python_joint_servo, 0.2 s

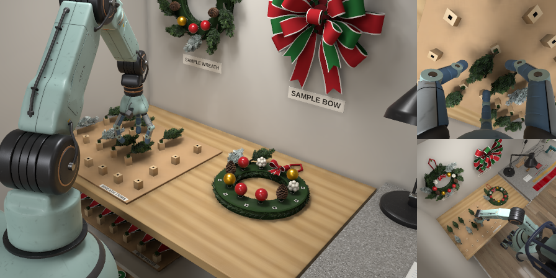R joints -26 34 96 -3 46 -68, 475 237 95, 1 0 -100, -10 99 0, 77, tips 0 -46 147, 40 23 147, -40 23 146. Torso joints 320. Base. Camera -393 -678 690, 73 52 -43, 59 -80 3
arm.servo_j([-0.462, 0.599, 1.676, -0.044, 0.796, -1.182])
arm.gripper.move(0.077)
arm.move_thumb(0.000, -0.046, 0.147)
arm.move_index(0.040, 0.023, 0.147)
arm.move_middle(-0.040, 0.023, 0.146)
torso.move(0.320)
base.move(0.000, 0.000, 0.000)

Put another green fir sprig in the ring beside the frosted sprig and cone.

arm.servo_j([-0.462, 0.623, 1.681, -0.045, 0.768, -1.181])
arm.gripper.move(0.068)
arm.move_thumb(0.000, -0.041, 0.147)
arm.move_index(0.035, 0.021, 0.147)
arm.move_middle(-0.036, 0.021, 0.146)
